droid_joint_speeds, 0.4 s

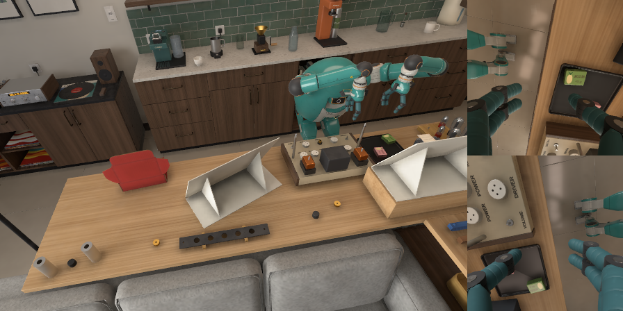R joints 141 63 -70 98 118 -106 -97, 462 -113 1039, 0 1 -100, -98 18 1, 64, tips 0 -41 146, 12 40 147, -12 40 147. L joints 136 66 -65 103 -62 101 81, 454 107 1032, 1 -13 -99, 99 11 0, 63, tips 0 41 145, 12 -39 147, -12 -40 147. Torso joints 327. Base. Camera 1491 -863 1854, -73 9 -68, 18 98 -7

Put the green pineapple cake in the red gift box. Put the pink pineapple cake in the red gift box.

[0.00, 0.00, 0.00, 0.00, 0.00, 0.00, 0.00, 0.50, 0.000, 0.000, 0.000, 0.000, 0.000, 0.000, 0.000, 0.000, 0.000, 0.00, 0.00, 0.00, 0.00, 0.00, 0.00, 0.00, 0.49, 0.000, 0.000, 0.000, 0.000, 0.000, 0.000, 0.000, 0.000, 0.000, 0.000, 0.005, 0.074, 0.001]
